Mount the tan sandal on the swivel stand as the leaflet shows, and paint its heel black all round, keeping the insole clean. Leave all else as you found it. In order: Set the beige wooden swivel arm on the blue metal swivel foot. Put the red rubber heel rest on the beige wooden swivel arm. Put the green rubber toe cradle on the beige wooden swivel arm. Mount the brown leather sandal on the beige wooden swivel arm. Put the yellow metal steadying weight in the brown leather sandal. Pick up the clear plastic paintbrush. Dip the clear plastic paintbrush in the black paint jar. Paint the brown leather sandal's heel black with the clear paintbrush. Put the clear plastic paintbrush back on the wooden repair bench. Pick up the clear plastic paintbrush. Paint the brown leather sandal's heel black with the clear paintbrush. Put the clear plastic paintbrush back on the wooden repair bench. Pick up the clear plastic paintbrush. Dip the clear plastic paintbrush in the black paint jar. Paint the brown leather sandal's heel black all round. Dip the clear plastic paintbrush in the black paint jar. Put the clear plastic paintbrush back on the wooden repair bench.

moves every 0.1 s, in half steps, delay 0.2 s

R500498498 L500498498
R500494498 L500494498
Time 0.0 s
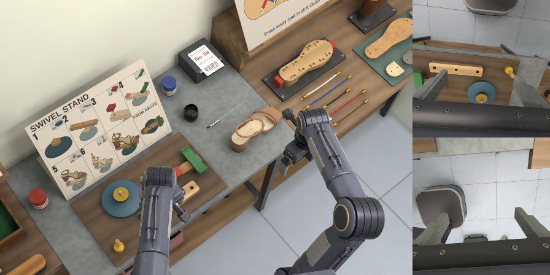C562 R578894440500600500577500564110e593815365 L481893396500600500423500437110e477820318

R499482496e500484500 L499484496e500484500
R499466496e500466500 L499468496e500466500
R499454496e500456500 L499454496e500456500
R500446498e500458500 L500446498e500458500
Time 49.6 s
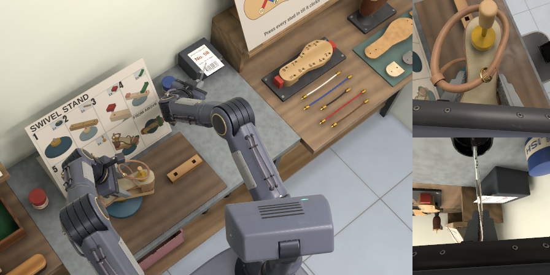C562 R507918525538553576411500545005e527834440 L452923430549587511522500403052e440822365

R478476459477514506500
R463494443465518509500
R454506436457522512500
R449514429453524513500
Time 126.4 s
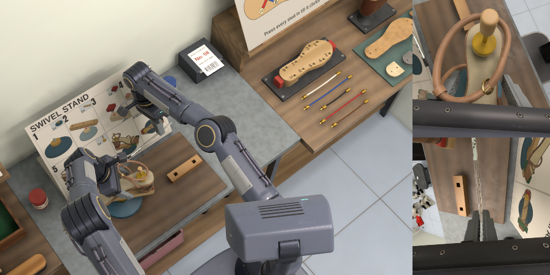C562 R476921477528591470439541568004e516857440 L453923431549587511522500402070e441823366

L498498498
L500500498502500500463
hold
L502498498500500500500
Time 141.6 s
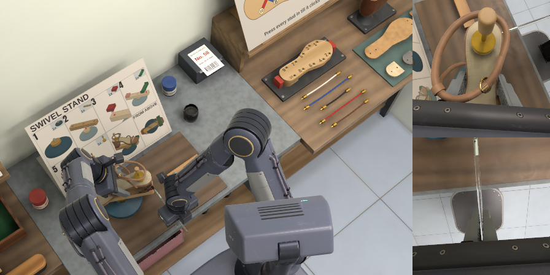C562 R493925403501600500578499562004e532798409 L451923431549587511521500402050e440823365

R483494549500432498500
R488494571500444500500
R506498566500470500500
R517498546
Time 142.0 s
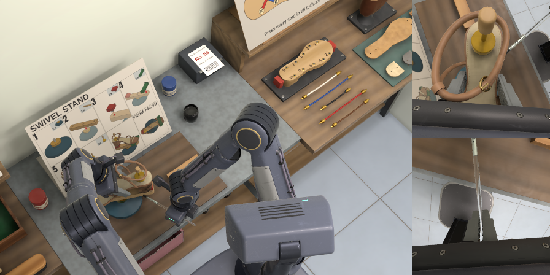C562 R494924407501600500547500588004e537800415 L451923431549586511522500402050e440823365

R514498524
R512500510504506499500
R512500502
R514500502
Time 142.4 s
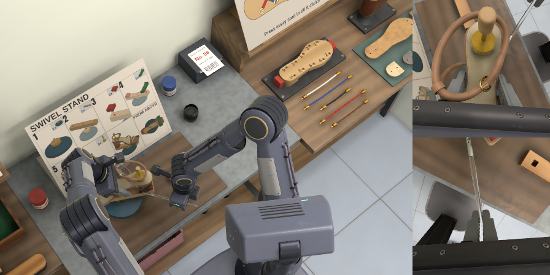C562 R495924417500600499533501594005e542802421 L451923431549587511522500402050e440823365

R515500504
R517500504
R517500504
R518500513500498500500
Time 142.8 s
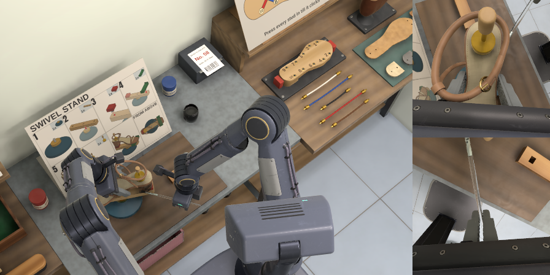C562 R497924418500600500533500594005e543802420 L451923431549586511522500403050e440823365

R523502535500482500500
R523502561502464502500
R520500582502446500500
R512498553502460500500e531518530
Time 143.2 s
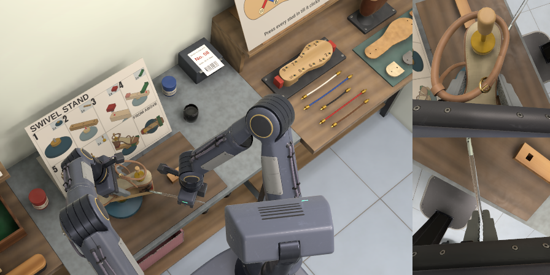C562 R501924421501600499526501597005e546802422 L451923431549587512523500403050e440823365

R501494467502506500500
R496492432502534502500
R498492474
R502498530500500500500
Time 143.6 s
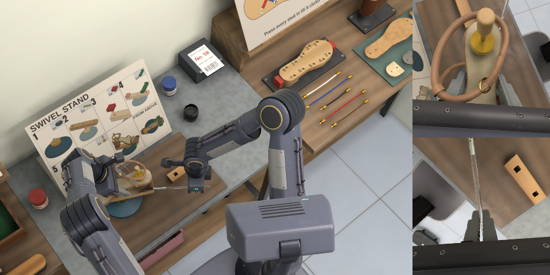C562 R504924428501600500503500600004e551804426 L451923431549587511522500403050e440823365

R505500548500482500500
R504500554500472500500
R503500560500464500500
R498500567502458500500
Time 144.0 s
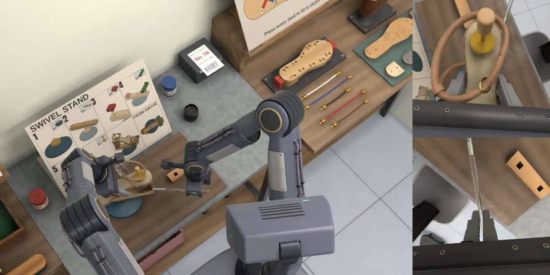C562 R504924429501600500505500600005e552804426 L451923431549587511522500403050e440823365

R491500572502454502500
R483500575502450502500
R473500579502448502500
R463500576502446502500
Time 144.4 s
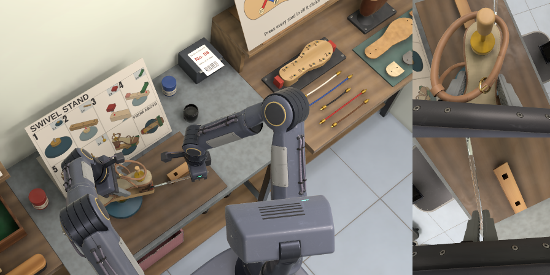C562 R503924440501600500477500597005e556809432 L451923431549587511523500403050e440823365

R454500574502444502500
R444500571500442502500
R431500569502438502500
R420500559502436502500
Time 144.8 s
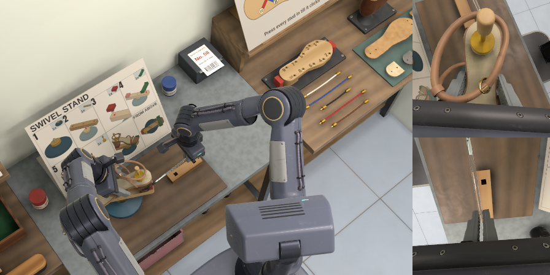C562 R497924458501600500435500576005e555817439 L451923431549587511522500403050e440823365

R408500546500432502500
R431500539500448502500
R488500530502480502500
R536496523497522494500
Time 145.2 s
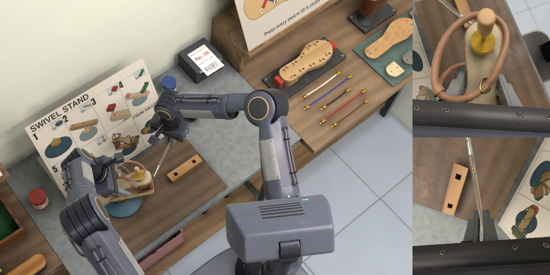C562 R481925471501600500407501536005e546830445 L451923431549587511522500402050e440823365

R560492523486560472500
R541488518480570461500e448548504
R501488506481552466500
R473490498482534474500
